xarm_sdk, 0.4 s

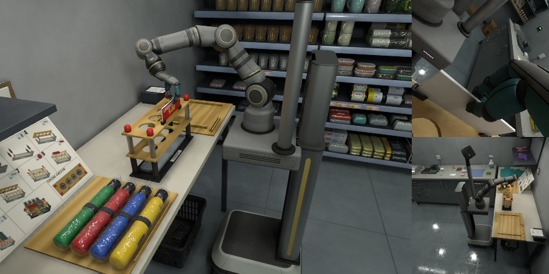R 371 183 1109, -6 12 -99, -97 21 8, 1, tips 13 30 104, 18 42 105, 3 46 106. Base. Camera -46 1093 1524, 26 -82 -51, -96 -29 -2
arm.set_servo_cartesian([371.4, 183.0, 1108.9, 175.1, 6.0, -102.9])
arm.set_gripper_position(8)
arm.move_thumb(13.2, 30.4, 104.2)
arm.move_index(18.3, 41.8, 105.3)
arm.move_middle(3.5, 45.9, 106.0)
base.move(0.0, 0.0, 0.0)

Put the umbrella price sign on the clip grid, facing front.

arm.set_servo_cartesian([374.4, 182.7, 1102.5, 172.6, 5.6, -103.2])
arm.set_gripper_position(0)
arm.move_thumb(15.1, 38.4, 101.8)
arm.move_index(17.3, 34.5, 102.5)
arm.move_middle(3.6, 44.0, 104.7)
base.move(0.1, 0.0, 0.0)
